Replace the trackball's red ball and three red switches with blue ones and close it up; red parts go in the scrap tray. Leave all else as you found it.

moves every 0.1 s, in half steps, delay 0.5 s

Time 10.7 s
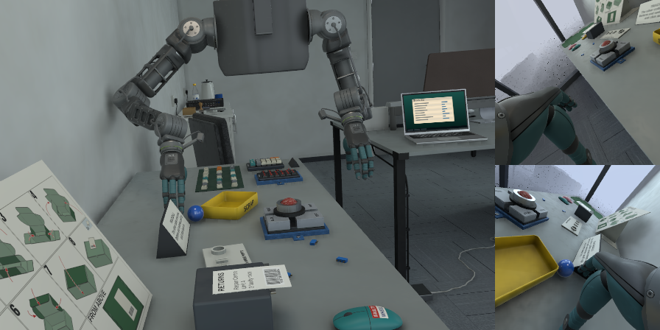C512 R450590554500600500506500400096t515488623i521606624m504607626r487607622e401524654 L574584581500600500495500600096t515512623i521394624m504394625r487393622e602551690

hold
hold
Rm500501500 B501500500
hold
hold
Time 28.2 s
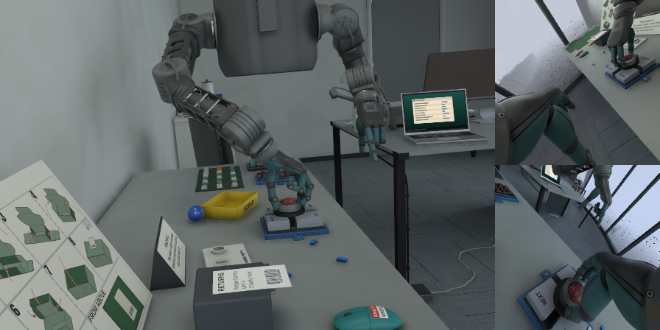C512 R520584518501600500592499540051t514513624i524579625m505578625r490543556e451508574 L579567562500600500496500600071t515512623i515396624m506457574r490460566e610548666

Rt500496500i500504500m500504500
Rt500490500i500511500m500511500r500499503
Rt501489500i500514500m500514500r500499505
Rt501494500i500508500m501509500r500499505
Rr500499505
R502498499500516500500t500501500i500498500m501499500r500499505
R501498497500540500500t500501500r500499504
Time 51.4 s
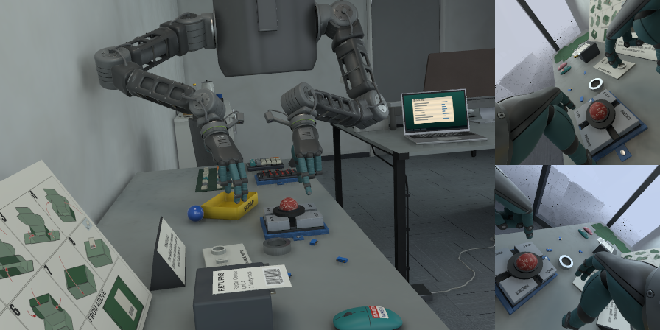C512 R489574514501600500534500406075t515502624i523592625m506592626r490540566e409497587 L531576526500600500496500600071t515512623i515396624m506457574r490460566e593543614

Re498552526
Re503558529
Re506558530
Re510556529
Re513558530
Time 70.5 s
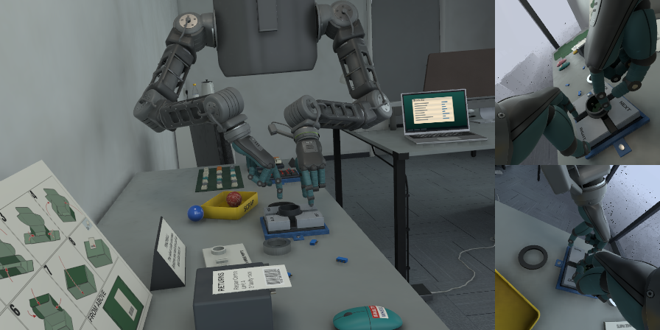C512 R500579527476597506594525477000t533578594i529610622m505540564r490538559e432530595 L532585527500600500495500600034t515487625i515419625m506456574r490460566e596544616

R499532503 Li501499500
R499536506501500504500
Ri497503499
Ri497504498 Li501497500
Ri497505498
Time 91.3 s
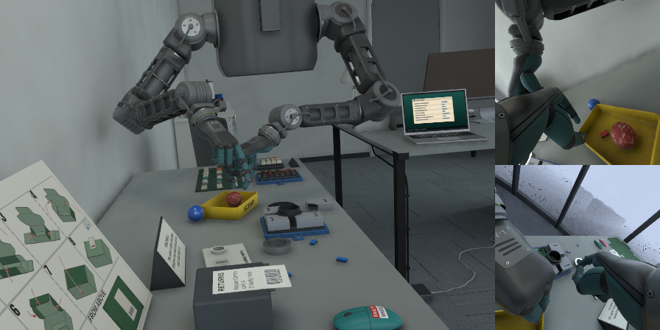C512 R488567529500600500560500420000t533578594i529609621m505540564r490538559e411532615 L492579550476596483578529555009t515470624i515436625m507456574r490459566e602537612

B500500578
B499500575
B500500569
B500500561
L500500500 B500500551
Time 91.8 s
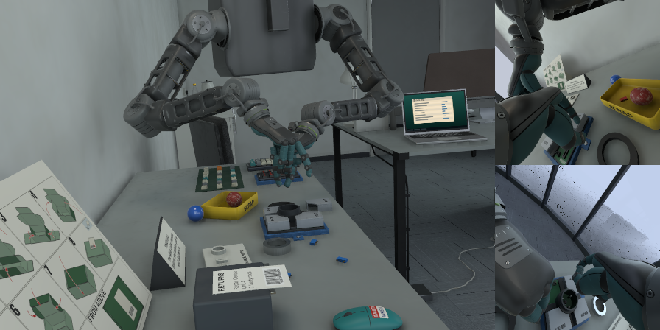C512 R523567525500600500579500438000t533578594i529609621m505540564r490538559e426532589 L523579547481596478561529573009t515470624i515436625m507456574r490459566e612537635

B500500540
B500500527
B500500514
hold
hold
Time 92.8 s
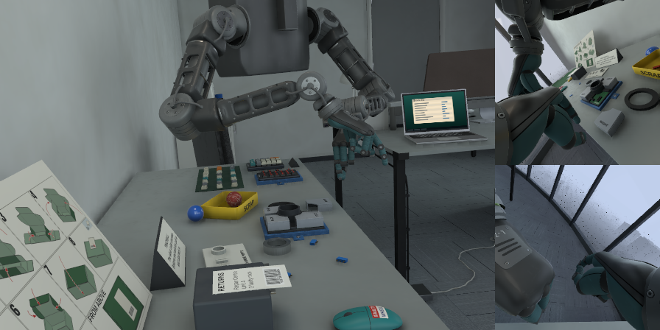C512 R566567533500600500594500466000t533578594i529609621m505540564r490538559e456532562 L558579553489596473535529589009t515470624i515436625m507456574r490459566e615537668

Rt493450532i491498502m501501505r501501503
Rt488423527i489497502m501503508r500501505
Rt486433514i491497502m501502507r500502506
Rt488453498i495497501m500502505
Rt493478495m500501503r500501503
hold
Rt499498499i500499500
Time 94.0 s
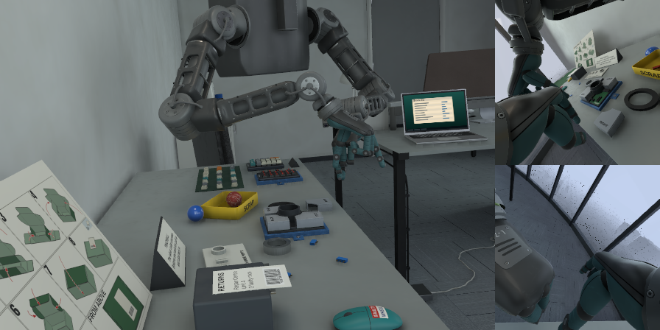C512 R566567533500600500594500466071t516489623i516605624m506543574r490540566e456532562 L558579553489596473535529589009t515470624i515436625m507456574r490459566e615537668

R465530405500512500500t501511487i501489485
R466530402500514500500t501511492i501490489
R465530401500514500500t500503497i502491495
R465530401499512498500t501505499i501496499
R462532400497512499500t500500499i500499500
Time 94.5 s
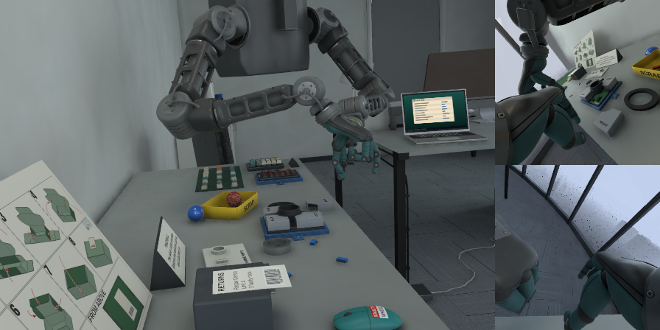C512 R562570525500600500593500463043t515508619i515587622m506543574r490540566e454531561 L558579553489596473535529589009t515470624i515436625m507456574r490459566e615537668

R463532402498514501500t500504499i500498499m500500498r500501498
R465532401500514500500t500501500i499500500m499500500r500501500
R468530401500512500500t500499500i501497499m500500499r500500499
R465530401500512500500t500499501i500501501m500500501r500500501
R466532407498512501500t500501500i500498500
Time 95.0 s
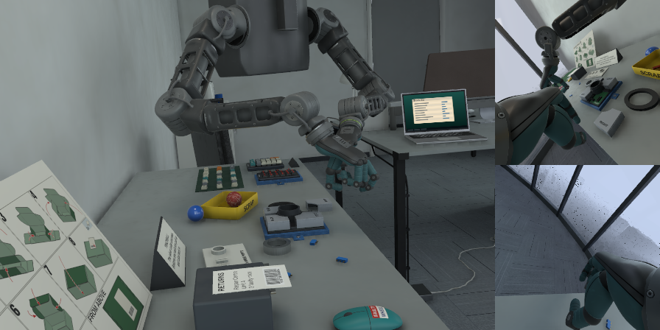C512 R553578500500600501588500453023t517520606i517572607m506543574r490540566e455528558 L558579553489596473535529589009t515470624i515436625m507456574r490459566e615537668

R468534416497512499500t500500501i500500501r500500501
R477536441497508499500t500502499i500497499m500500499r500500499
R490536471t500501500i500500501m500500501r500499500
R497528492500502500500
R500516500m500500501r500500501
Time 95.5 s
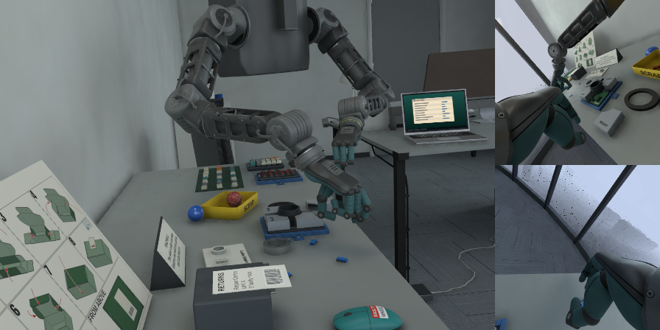C512 R543586474500600501582501443021t517522606i517571607m506543573r490540565e464526552 L558579553489596473535529589009t515470624i515436625m507456574r490459566e615537668

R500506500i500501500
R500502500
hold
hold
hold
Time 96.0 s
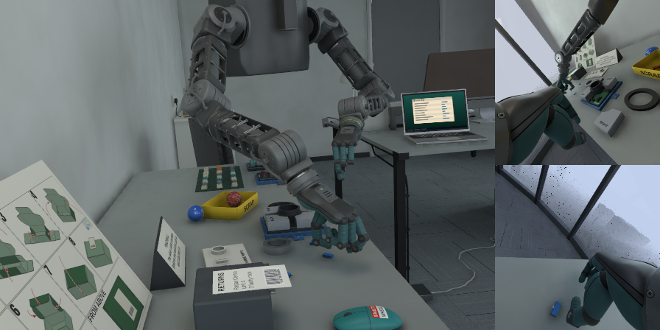C512 R538595461501600500579500438018t517523606i517570608m506543574r490540566e474525549 L558579553489596473535529589009t515470624i515436625m507456574r490459566e615537668

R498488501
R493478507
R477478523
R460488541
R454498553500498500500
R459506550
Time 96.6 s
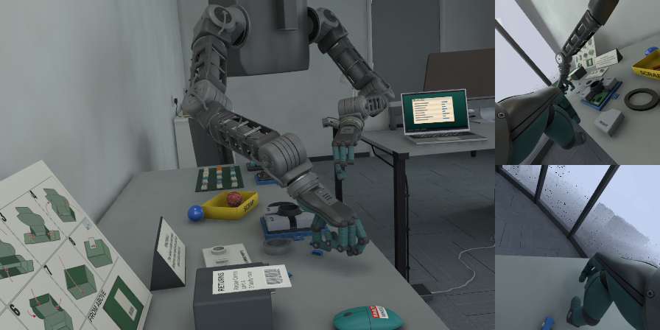C512 R538595461500600500578500438019t517524606i517571608m506543575r490540566e474525549 L558579553489596473535529589009t515470624i515436625m507456574r490459566e615537668

R474518529
R489524509
R500518500
R502508499
hold
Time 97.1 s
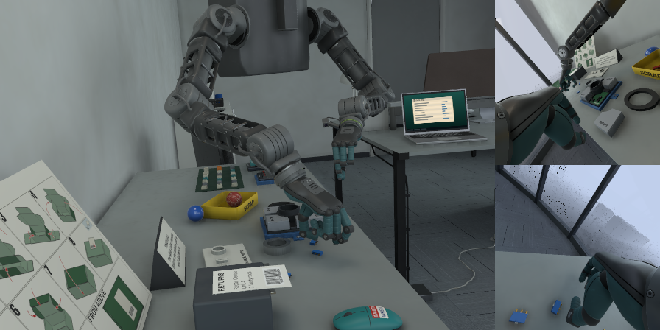C512 R531592468500600500579500438019t517524606i517571608m506543575r490540566e460526553 L558579553489596473535529589009t515470624i515436625m507456574r490459566e615537668

R500502500
hold
hold
hold
hold
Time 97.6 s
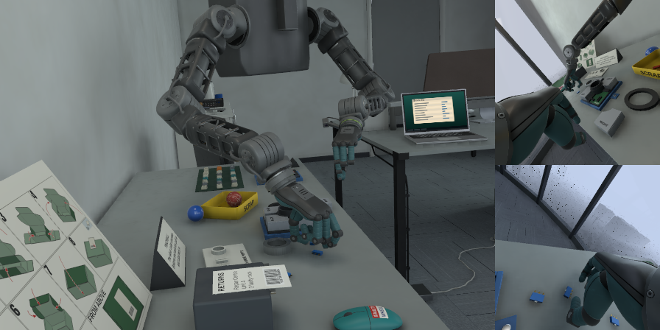C512 R528596472501600500579499438019t517524606i517571608m506543575r490540566e456527556 L558579553489596473535529589009t515470624i515436625m507456574r490459566e615537668

R502504503
R503508505
R504510507
R504510507500502500500
R503510505
R505510504
R504510502
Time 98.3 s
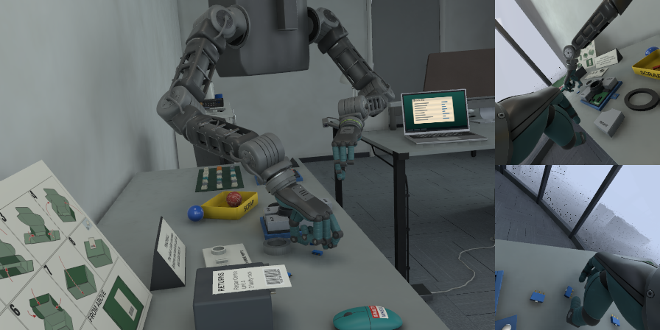C512 R529596473500600500579500438019t517524606i517571608m506543575r490540566e457528556 L558579553489596473535529589009t515470624i515436625m507456574r490459566e615537668

R504510502
R501512502
R500512500
R500512500
hold
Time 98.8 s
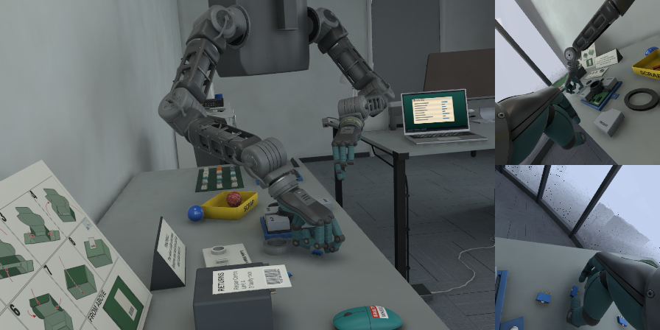C512 R530599474500600500578500438019t517524606i517571608m506543575r490540566e457529557 L558579553489596473535529589009t515470624i515436625m507456574r490459566e615537668

R500500500
R498500501
Rt500499500
hold
hold
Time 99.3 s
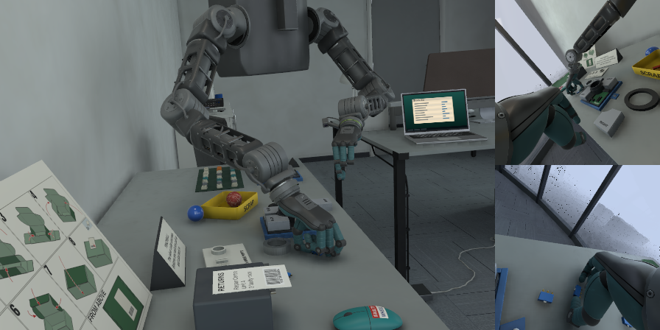C512 R530601474501600500578499438018t517524606i517570607m506543575r490540566e459530557 L558579553489596473535529589009t515470624i515436625m507456574r490459566e615537668

hold
Rt501503500i500497500
Rt501505500i500495500
hold
Ri500495500
Rt500502500i501495500
hold
Rt500502500i501495500
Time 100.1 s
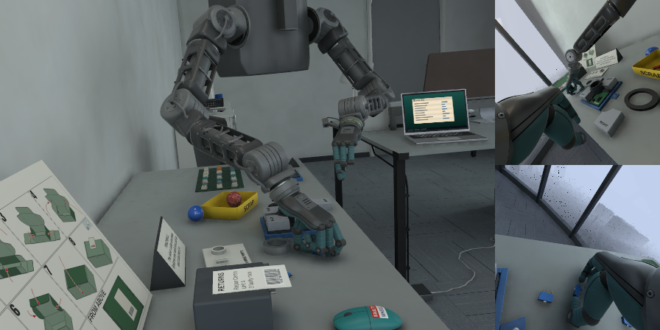C512 R530601474501600500578499438018t517524606i517569607m506543575r490540566e458529557 L558579553489596473535529589009t515470624i515436625m507456574r490459566e615537668

Rt500503500i500496500
Rt500499500i499500500
R498502501t500501499i500499499m500500498r500500498
Rt500503498i500498498m500500497r500500497
Ri501496499m500500497
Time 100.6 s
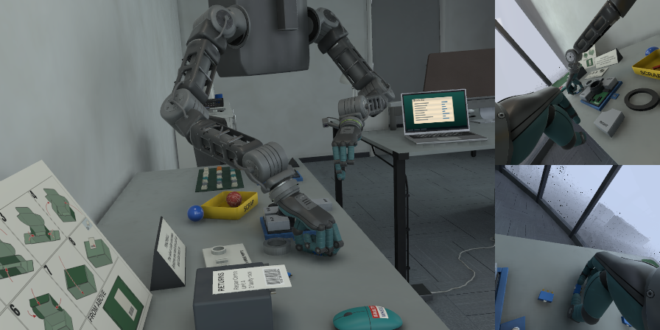C512 R530601474500600500578500438010t517529606i518562607m506543575r490540566e458529557 L558579553489596473535529589009t515470624i515436625m507456574r490459566e615537668

R500502500t500503499m500500497r500500497
Rm500500497r500500497
R501504502m500500497
Rm500500497r500500497
hold
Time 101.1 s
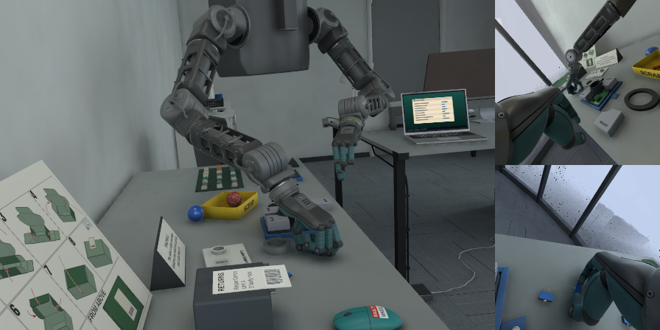C512 R530601474501600500578500438008t517530606i518561607m506543572r490540564e458529557 L558579553489596473535529589009t515470624i515436625m507456574r490459566e615537668

Rm500500497r500501497
R501502502
hold
Rm500501498r500501499
hold
R501494502 L507498503503498498500
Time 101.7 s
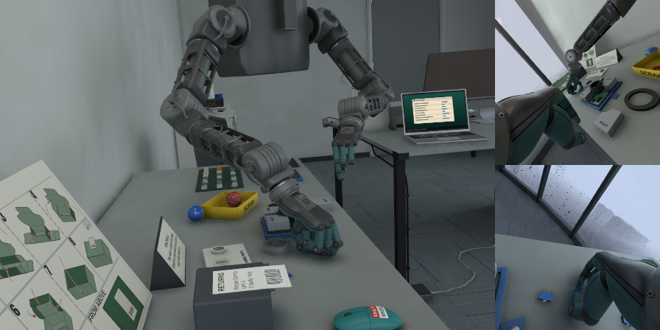C512 R530601474501600500578499438007t518531606i518562608m506544568r490540560e458529557 L558579553489596473535529589009t515470624i515436625m507456574r490459566e615537668

R501480502 L515494504509496496500
R500460500 L527488504516494494500
R500444500 L538486503522492493500
R502438518 L544484504526490492500
R507442543 L545484506528490491500
R510456573501500502500 L536486507524492493500
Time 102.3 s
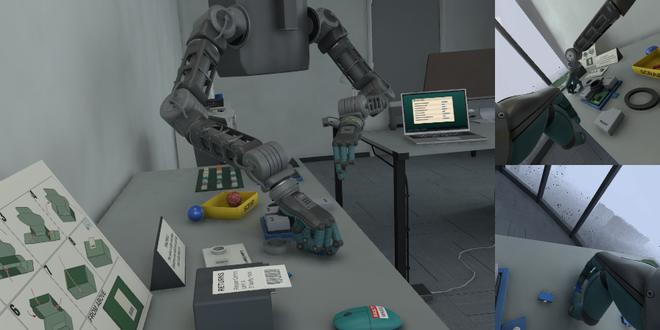C512 R530600474500600500578500438008t518531606i518562608m506545564r490542557e458529557 L559579554490596474534528590009t515470624i515436625m507456574r490459566e615537668

R513470590 L526490507518494495500
R515482601 L512496504
R515486605 L504500502
R514486604
R514486604
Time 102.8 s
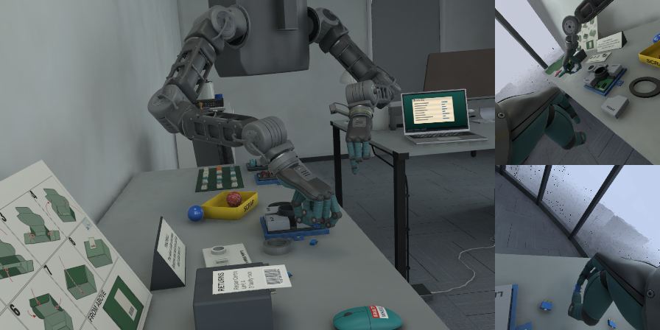C512 R531586480500600500578499438008t518531606i518562608m506545564r490542557e451526558 L569575555498600494529506596009t515470624i515436625m507456574r490459566e618533663

R516486603
R516486603
R516486603
R514486604
R515488601i501495497
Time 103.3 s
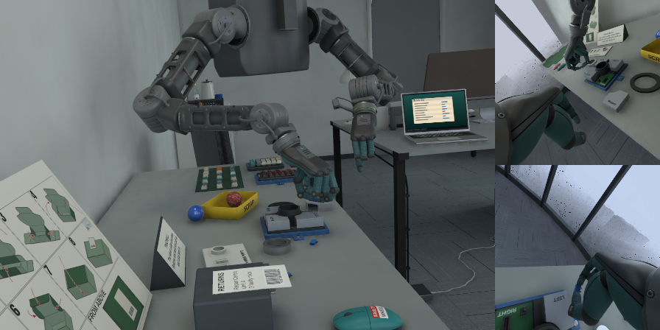C512 R535581506500600500578500438008t518531606i518562608m506545564r490542557e439526566 L572574556500600500527500596009t515470624i515436625m507456574r490459566e619530660

R513488595
R511490582
R510490568
R507492550
R506494537
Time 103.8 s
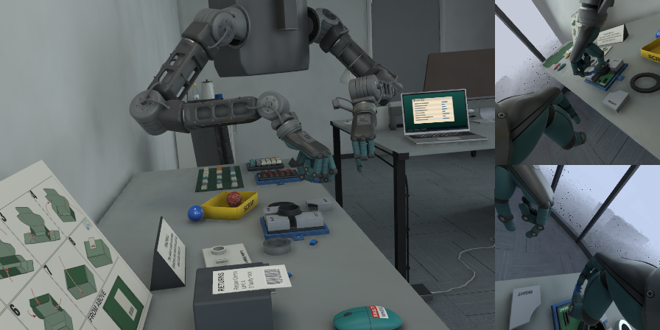C512 R539577533500600500578500438008t518531606i518562608m506545564r490542557e434529575 L572574556500600500527500596009t515470624i515436625m507456574r490459566e619530661

R503498519
hold
hold
hold
hold
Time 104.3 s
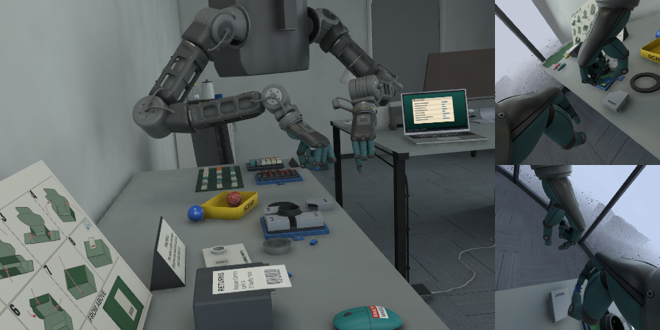C512 R542575551500600500578500438008t518531606i519562608m506545564r490542557e433533583 L572574556500600500527500596009t515470624i515436625m507456574r490459566e619530661

B500500495
B500500485
B500500471
B500500458
B500500447
B500500437
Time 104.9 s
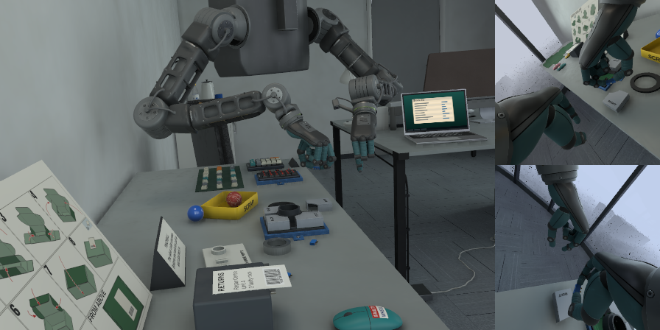C512 R542574553500600500578500438008t518531606i519562608m506545564r490542557e434534584 L572574556500600500527500596009t515470624i515436625m507456574r490459566e619531661

B501500430
B501500424
B500499421
B500499420
L498500501 B500500422
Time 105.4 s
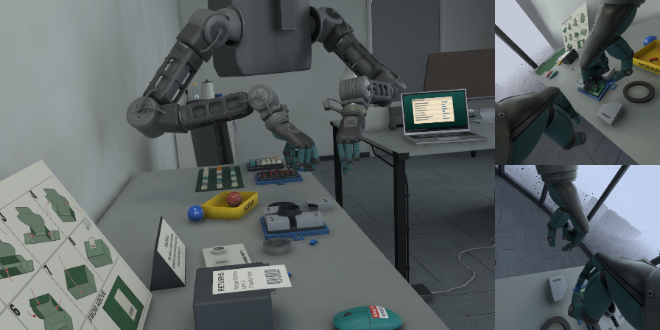C512 R530574551500600500571500429008t518531606i519562608m506545564r490542557e426534594 L560574551500600500538500593009t515470624i515436625m507456574r490459566e619531649

B500501426
B500500432
B501500440
L497500499500500500500 B501500450
B500500462
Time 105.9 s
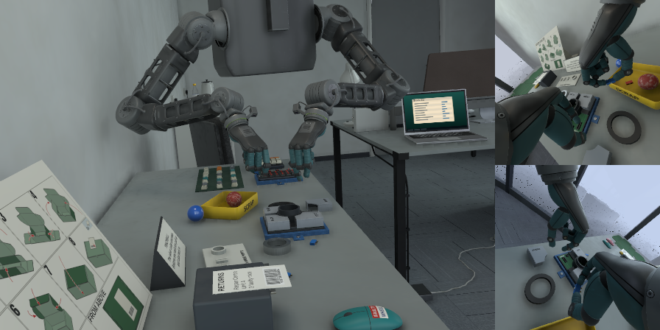C512 R500574552500600500549500413008t518531606i519562608m506545564r490542557e411534622 L528574544500600500561500579009t515470624i515436625m507456574r490459566e612530622

B500500475
B500500488
hold
hold
hold
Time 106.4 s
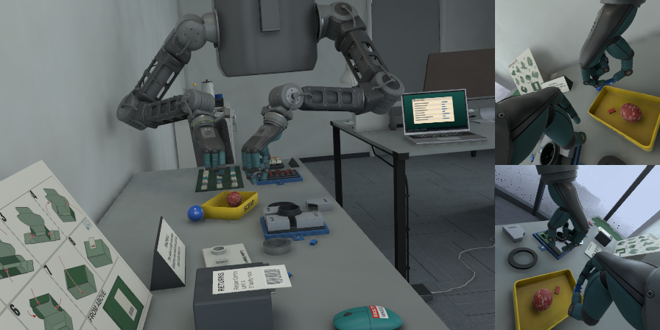C512 R475574559500600500527500404008t518531606i519562608m506545564r490542557e405534648 L501574545500600500578500562009t515470624i515436625m507456574r490459566e601530602

hold
hold
R512500499501502494500
R523498499502502489500 L503500501
R539498498504504481500 L512494504499506503500
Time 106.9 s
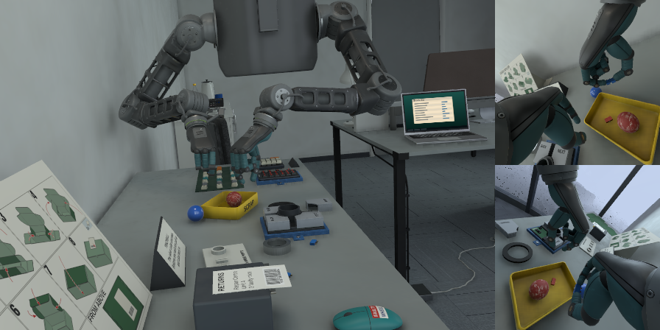C512 R471574562500600500523500403008t518531606i519562608m506545564r490542557e405534653 L496574546500600500581500559009t515470624i515436625m507456574r490459566e598530598

R552498499507504474500 L526488509496512505500
R567498499509506463500 L546478518494520509500
R578500498509508453500 L563474523493528514500
R587500497508508444500 L577466525492536517500
R593500498509508438500 L584464528492540520500
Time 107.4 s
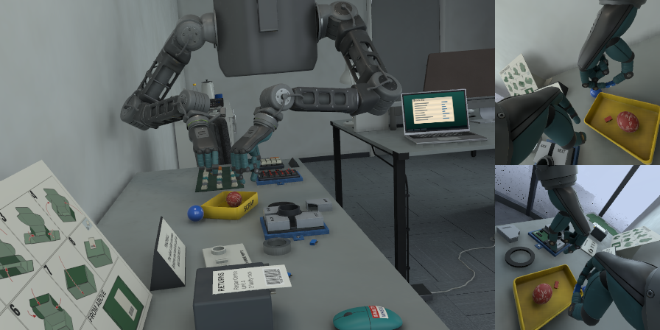C512 R474574561505600501522500402008t518531606i519562608m506545564r490542557e406535653 L496574546500600500581500558009t515470624i515436625m507456574r490459566e598530598

R594502497510508433500 L587460529493542522500
R593504498510508433500 L587464529496540522500
R591504499508508437500 L580470526497538521500
R585504501506508441500 L566482523498532518500
R572504500504506449500 L538502513499520510500
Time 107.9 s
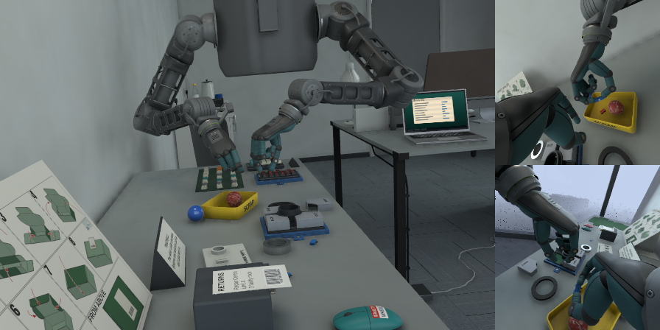C512 R495574561544590507516500401008t518531606i519562608m506545564r490542557e416541655 L511567551488599495592513537009t515470624i515436625m507456574r490459566e615527603

R559502499503504457500 L512518504501508504500
R542500498503504469500 L500518500
R529502500503504479500 L499510498
R517502500502502489500
R507502500
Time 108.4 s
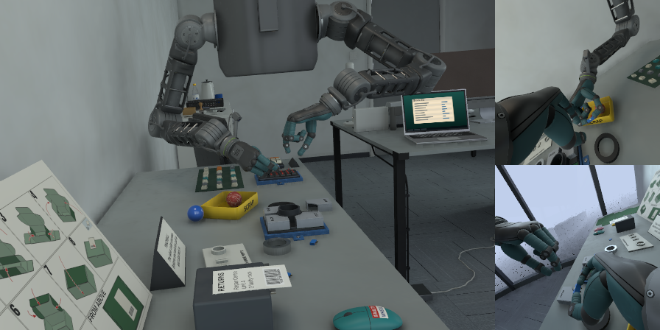C512 R520573560586551507508500400008t518531606i519562608m506545564r490542557e427547657 L530560557469595497595531507009t515470624i515436625m507456574r490459566e636518613

R500500500499500498500 L500500500
R501500502
hold
hold
hold
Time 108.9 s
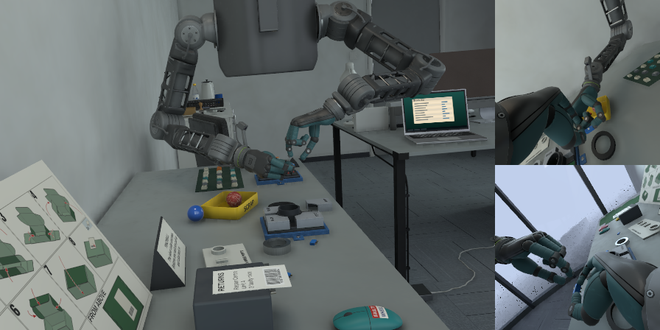C512 R529573560595532505506500400008t518531606i519562608m506545564r490542557e429548654 L530563557468595498595532505009t515470624i515436625m507456574r490459566e636519614

L496506505499498496500
L492514510500498493500
L488520511500498493500
L488524508
L491522504501500497500
L496520501
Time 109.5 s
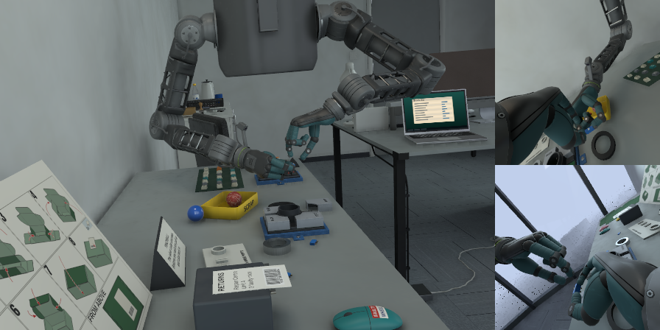C512 R529573560595532505506500400008t518531606i519562608m506545564r490542557e429548654 L531563557468595498595532505009t515470624i515436625m507456574r490459566e636519614

L497510499
hold
hold
Lt500496500i500504500
hold
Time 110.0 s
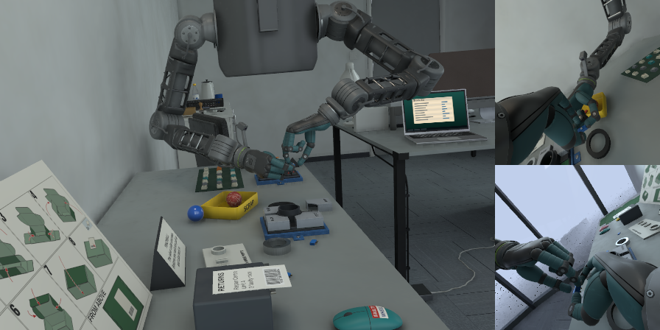C512 R529573560595532505506500400008t518531606i519562608m506545564r490542557e429548654 L528568559473596498596527507009t515470624i515436625m507456574r490459566e635521614

Lt500496500i500504500
Lt500496500i500505500
Lt500496500
Lt500496500i500505500
Lt500496500i501505500
Lt500499500i501505500
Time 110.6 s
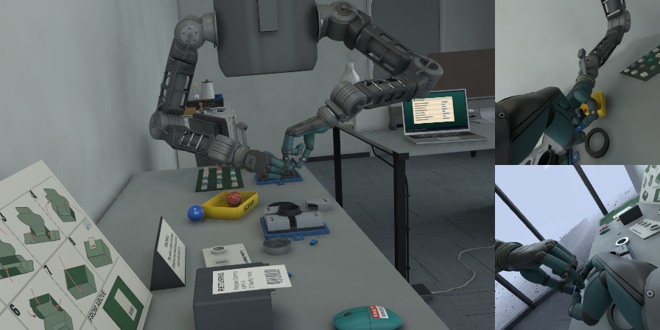C512 R529573560595532505506500400008t518531606i519562608m506545564r490542557e429548654 L528569559473596498596527507005t515468624i515439625m507456574r490459566e634521614

Lt501497499i501504498
Rt500501499 Lt501492497i501508496m500500497r500500497
L500502500t501489496i501509496
Lt501490497m500500497r500500497
Li502510497m500500497r500500497
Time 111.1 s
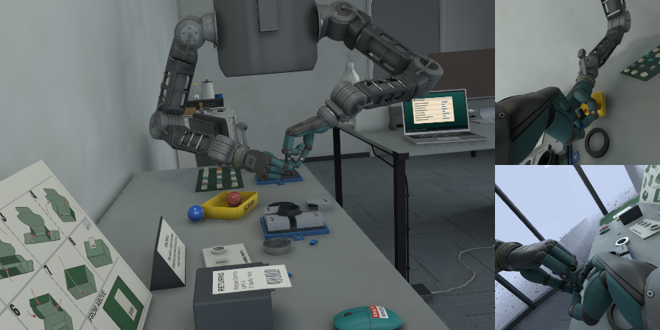C512 R529573560595532505506500400008t518531606i519562608m506545564r490542557e429548654 L528569559473596498596527507000t515463624i516444626m507456574r490459566e634521614

Lm500500497r500500497
Lm500500497
Lm500500497r500500497
hold
Rt500501499i500496498 Lm500500497r500499497
